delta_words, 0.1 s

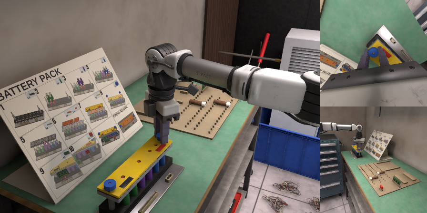R 4 461 727, -1 100 0, 45 0 -89, 25. Base. Camera 557, 0 45 89, 100 0 0

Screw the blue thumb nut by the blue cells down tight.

R tipaway 0 open 11
